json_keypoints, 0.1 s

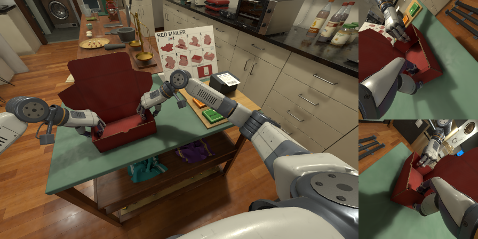R 597 -95 832, 19 18 -97, 12 97 21, 19, tips 14 30 124, 23 64 125, 6 65 125, -10 40 64, -21 39 58. L 588 130 825, 15 6 -99, -17 99 4, 5, tips 15 -38 123, 23 -58 125, 6 -59 125, -10 -43 56, -22 -42 51. Base. Camera 122 -32 1288, 63 -28 -72, -40 -91 0
{"right": {"points": [574.1, -117.0, 947.9, 594.4, -114.1, 828.1, 598.9, -76.4, 836.0], "thumb": [13.7, 30.4, 124.0], "index": [23.4, 63.7, 124.7], "middle": [6.0, 64.8, 124.7], "ring": [-9.6, 40.3, 63.6], "little": [-21.2, 39.0, 58.2]}, "left": {"points": [570.1, 122.7, 943.7, 586.3, 142.4, 825.8, 590.5, 117.7, 824.9], "thumb": [14.6, -38.3, 123.0], "index": [23.4, -57.5, 124.6], "middle": [6.2, -59.3, 125.0], "ring": [-9.9, -42.9, 55.7], "little": [-21.9, -42.0, 51.2]}, "base": [0.0, 0.0, 0.000]}

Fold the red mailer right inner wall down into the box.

{"right": {"points": [575.3, -116.7, 945.5, 596.0, -104.5, 827.5, 598.4, -84.6, 831.8], "thumb": [17.1, 52.0, 116.5], "index": [22.5, 56.7, 122.5], "middle": [6.0, 56.1, 121.1], "ring": [-9.8, 40.3, 61.0], "little": [-20.4, 39.3, 55.5]}, "left": {"points": [570.7, 122.2, 939.7, 586.7, 139.6, 821.6, 590.0, 119.9, 820.9], "thumb": [17.2, -52.4, 118.0], "index": [23.0, -54.2, 123.7], "middle": [5.7, -54.2, 122.6], "ring": [-10.1, -42.7, 56.3], "little": [-21.8, -42.0, 50.7]}, "base": [0.0, 0.1, 0.000]}
